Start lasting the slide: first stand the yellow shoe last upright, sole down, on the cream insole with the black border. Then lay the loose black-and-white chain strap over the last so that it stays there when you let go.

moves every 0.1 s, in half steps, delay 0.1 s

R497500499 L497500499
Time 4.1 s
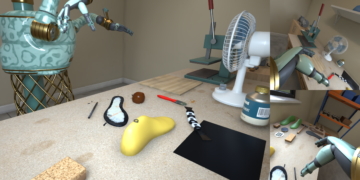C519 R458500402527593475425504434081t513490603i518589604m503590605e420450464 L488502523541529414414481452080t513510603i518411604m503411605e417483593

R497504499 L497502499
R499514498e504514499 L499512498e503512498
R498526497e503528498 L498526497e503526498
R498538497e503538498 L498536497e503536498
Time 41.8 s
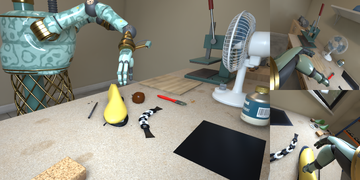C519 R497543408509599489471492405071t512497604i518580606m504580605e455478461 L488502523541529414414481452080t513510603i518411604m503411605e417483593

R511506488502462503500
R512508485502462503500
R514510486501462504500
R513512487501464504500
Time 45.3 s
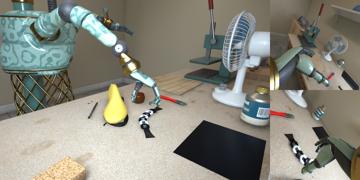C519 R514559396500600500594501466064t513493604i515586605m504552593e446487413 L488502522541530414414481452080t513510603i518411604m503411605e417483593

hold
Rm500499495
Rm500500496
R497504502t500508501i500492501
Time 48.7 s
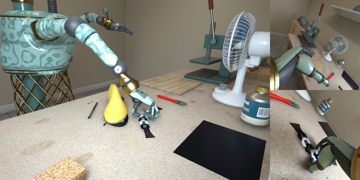C519 R514576395500600500594500466021t513516590i514562591m505537562e450499414 L488502522541530414414481452080t513510603i518411604m503411605e417483593

Ri500496501
Ri500496500
R494504502i501495500
Ri501495500
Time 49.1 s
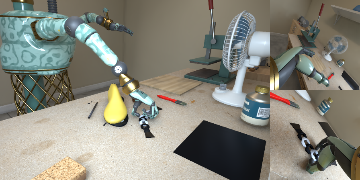C519 R515576395500600500594500466021t513514590i514558591m505537562e450499414 L488502522541530414414481452080t513510603i518411604m503411605e417483593

hold
R495502503i500496500
Ri500496500
Rt500499500i500499500
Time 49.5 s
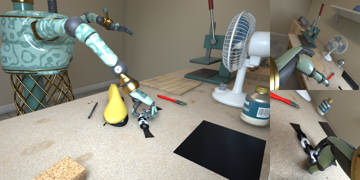C519 R514576395500600500594500466019t513514590i515553591m505537562e450499414 L488502522541529414414481452080t513510603i518411604m503411605e417483593

R496504501t500502500i500498499m500500499
Rt500505500i500497498m500500497
Rt500506500i501496498
R497502502t500505499i501494498m500500497
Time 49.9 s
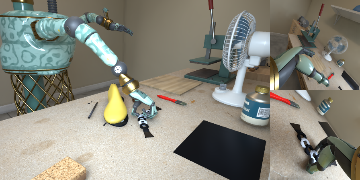C519 R514576395500600500594500466017t513514590i515552591m505537561e450499414 L488502523541529414414481452080t513510603i518411604m503411605e417483593

Rt500505499i501492498m500500497
Ri501492497
Rm500500497
hold
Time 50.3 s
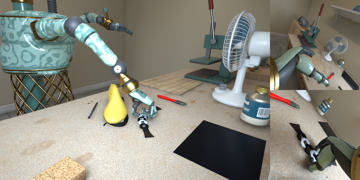C519 R514575396500600500594500466015t514517591i515553592m505537557e450499414 L488502523541529414414481452080t513510603i518411604m503411605e417483593

R498498501
R497492499m500500498
R497480499
R494464502
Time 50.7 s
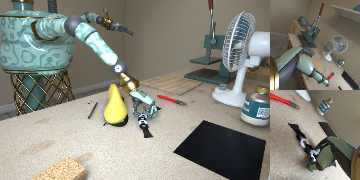C519 R514575395500600500594500466015t514518591i515553593m505537555e450498414 L488503522541530414414480452080t513510603i518411604m503411605e417483593

R493444504t499503498m500501498
R496426505
R492416506500502500500
R482414505502506499500
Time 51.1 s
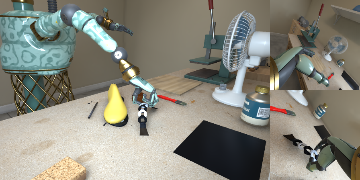C519 R514561395500600500594500466016t514518591i515553593m505538553e447489414 L488502522541529414414481452080t513510603i518411604m503411605e417483593

R469414504502510496500
R453416505504516495500
R447430506504522492500
R451454506506526491500
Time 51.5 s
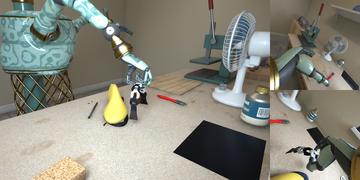C519 R507543396504600502590497457016t514518591i515553593m505538553e440473416 L488502522541530414414481452080t513510603i518411604m503411605e417483593

R460474505508530490500
R466488503509532489500
R471494503509532489500
R471496503509534489500
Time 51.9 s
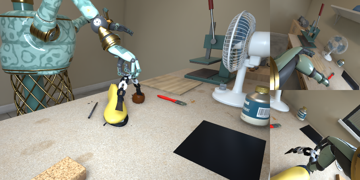C519 R499538397513599507578494438016t514518591i515553593m505538553e436462425 L488502522541530414414481452080t513510603i518411604m503411605e417483593

R471496503509534489500
R468498502508532487500
R466500503508532487500
R468502502509534489500t498503498
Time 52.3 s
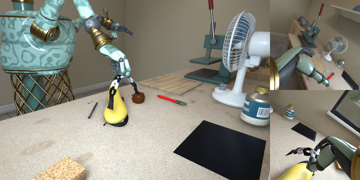C519 R494537397523597509562492422016t514518591i515553593m505538553e437459434 L488502522541530414414481452080t513510603i518411604m503411605e417483593

R469502504511534488500
R469502504511532488500
R468502502509532489500
R468502502508534487500
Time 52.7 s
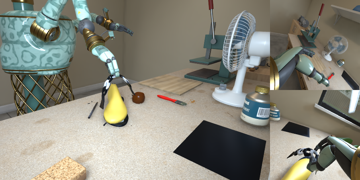C519 R487538398536593509536495407016t513518591i515553593m505538553e438458441 L488502522541530414414481452080t513510603i518411604m503411605e417483593

R469502504508534487500
R469502504509532489500
R473500503507524493500
R487500502504512495500
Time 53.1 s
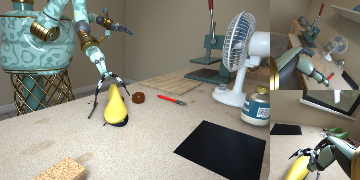C519 R481538398546589505512499401016t513518591i515553593m505538553e439458447 L488502523541529414414481452080t513510603i518411604m503411605e417483593

hold
hold
hold
R497500499
Rt499502499i502491495
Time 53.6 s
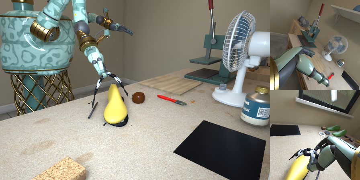C519 R480538398547588504509500400016t513518591i515553593m505538553e439458448 L488502522541529414414481452080t513510603i518411604m503411605e417483593

R498500497
hold
hold
hold
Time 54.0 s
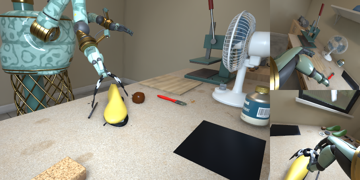C519 R480538398547588504509500400016t513517591i515553592m505538553e439458447 L488502523541529414414481452080t513510603i518411604m503411605e417483593

R500540500e537532497
R506576501501500502500e563558490
R520572501
R534548501
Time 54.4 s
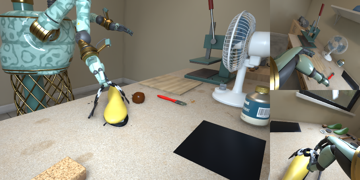C519 R481546398546588504509500400016t513517591i515553592m505538553e445464446 L488502523541529414414481452080t513510603i518411604m503411605e417483593

R541532504
R540526507500498500500
R529524505504496507500
R516528502510496515500
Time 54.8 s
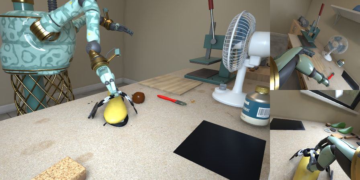C519 R490555399546589505510500400016t513517591i515553592m505538553e453472447 L488502522541530414414481452080t513510603i518411604m503411605e417483593

R501528497513496523500
R489528495516494528500i501493497
R483528497517492529500t500501500i500498499
R484524498515492526500t500499500i500501500
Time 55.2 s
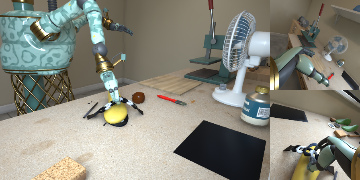C519 R490562399528595517513514402016t513517591i515553592m505538553e453474441 L488502523541529414414481452080t513510603i518411604m503411605e417483593

R489514498508496516500t500497500i500502500
Rt499496500i500503500
Rt498495500i500504499
R498502504500500500500t498493500i499510499m500499504
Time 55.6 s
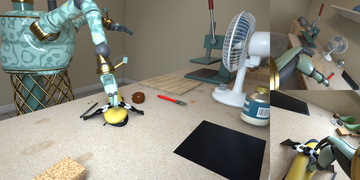C519 R488565399518596523513520403019t514516590i515556593m505538553e453475436 L488502522541529414414481452080t513510603i518411604m503411605e417483593

R498502504t498492500i499508499m500498506
Rt498493500m500499507
R498500504t499494500i499501500m500500505
R499488506499500498500t500495500m500500504
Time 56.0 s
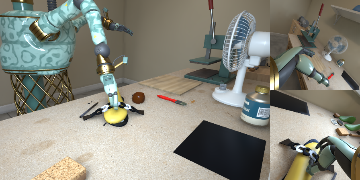C519 R488564399518596523513521403027t512511591i514564592m505536559e452475436 L488502522541530414414481452080t513510603i518411604m503411605e417483593

R499472506t501500500i500501500m500500503
R497456502i500499499
R493448500t501504500i500498499m500501500
R492440496t500502500i500500499
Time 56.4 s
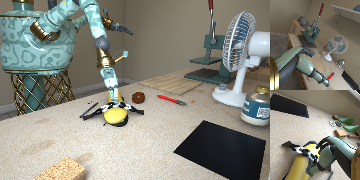C519 R488558399518596523514520403028t513510591i514564591m505536562e450471437 L488502523541530414414481452080t513510603i518411604m503411605e417483593

R490430492t500499500i499504500
R487426492t500493505i499511506m500500501
R485426496t500498501i499505500
R474424505t500494506i500510509
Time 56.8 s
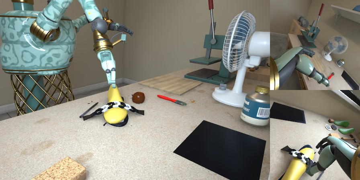C519 R486542398518596523514520403033t513508593i513570594m505537562e442462438 L488502522541529414414481452080t513510603i518411604m503411605e417483593

R464424514t500496504
R452428525t500492509i500511511
R448438530t500486507i501511505
R464464519t501487505
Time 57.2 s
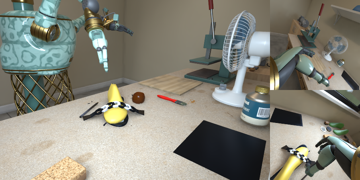C519 R478526402519596522514520403045t513501600i512581604m505537563e430453443 L488502522541529414414481452080t513510603i518411604m503411605e417483593

R487490506i500506499
R500502500t500497500
Rt500499500
Rt499499500
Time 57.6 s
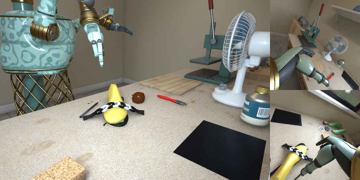C519 R475523403518596522514520403060t513490604i513589604m505537563e425450446 L488502523541529414414481452080t513510603i518411604m503411605e417483593

hold
hold
hold
hold
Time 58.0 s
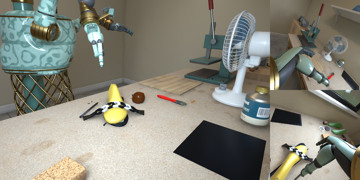C519 R475523403518596523514520403061t513490603i512589604m505537563e425450446 L488502523541529414414481452080t513510603i518411604m503411605e417483593

hold
hold
hold
hold
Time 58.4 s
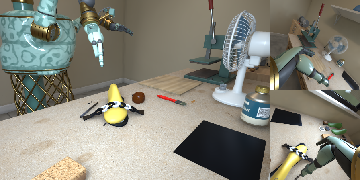C519 R475524403518596523514520403061t513490603i512589604m505537563e425450446 L488502523541529414414481452080t513510603i518411604m503411605e417483593

hold
hold
hold
hold
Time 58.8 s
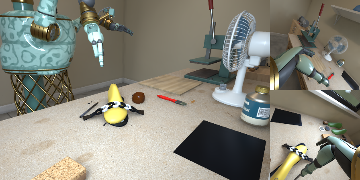C519 R475524403518596523514520403061t513490603i512589604m505537563e425450446 L488502523541529414414481452080t513510603i518411604m503411605e417483593

done
